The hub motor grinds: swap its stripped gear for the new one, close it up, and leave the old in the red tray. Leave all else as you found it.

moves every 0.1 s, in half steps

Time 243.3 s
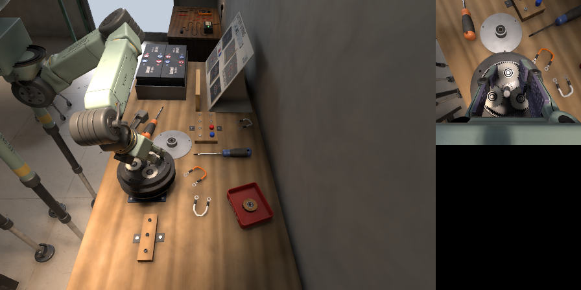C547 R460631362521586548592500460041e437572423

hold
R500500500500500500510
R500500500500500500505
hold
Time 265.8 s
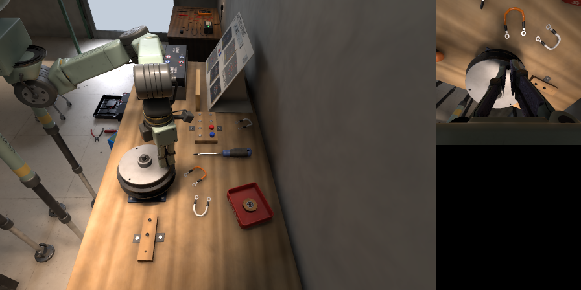C547 R471628356500600500541500409008e443588439

R499502506500620500500
R501502506500620500500e503508504
R503502506500618500500
R503502506500620500500e501504504
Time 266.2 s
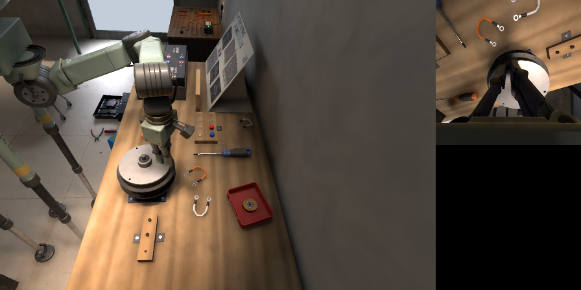C547 R471628357500600500456500410008e444591440

R505502505500620500500e496492503
R507502505500620500500
R507502503500620500500e502504500
R506502501502618500500e500494498
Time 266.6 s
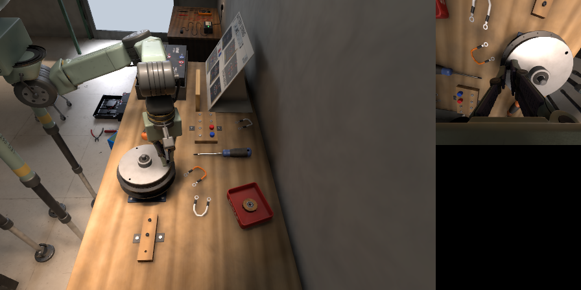C547 R472628358500600500402500478008e443591440

R508502501500618500500
R508502499500618500500e500500498
R508502497500616500500e497494496
R506502497500618498500
